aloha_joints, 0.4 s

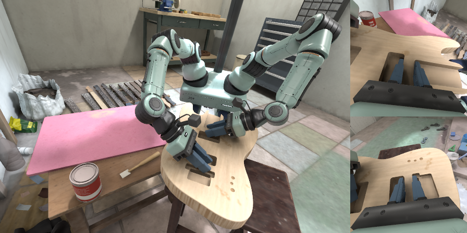R joints 1 54 7 55 33 60 74, 536 -7 182, 7 80 -59, 100 -9 0, 22. L joints 0 33 2 104 47 48 45, 358 -1 174, -7 -81 -59, -100 9 0, 29. Torso joints 20. Camera 878 -61 546, -83 -13 -55, -23 97 11
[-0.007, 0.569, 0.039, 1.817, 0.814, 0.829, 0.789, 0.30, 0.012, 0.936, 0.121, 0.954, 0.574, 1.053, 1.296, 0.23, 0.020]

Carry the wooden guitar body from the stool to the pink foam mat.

[-0.028, 0.573, 0.044, 1.813, 0.808, 0.825, 0.803, 0.00, 0.037, 0.903, 0.122, 0.992, 0.583, 1.049, 1.282, 0.00, 0.020]
